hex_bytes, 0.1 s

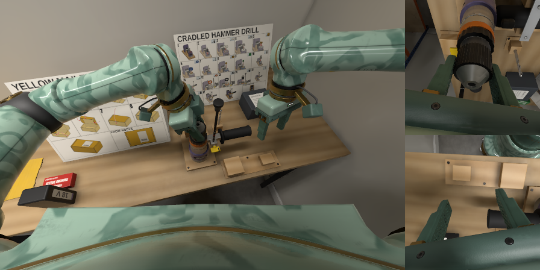R 202 363 233, 11 97 -20, -88 0 -48, 65. L -8 359 233, 37 93 0, 0 0 100, 48. Base. Camera 554, 0 86 51, 100 0 0

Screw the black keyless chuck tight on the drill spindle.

8008008008008008006978057FC7FE90D7F8A9D9B5800800800
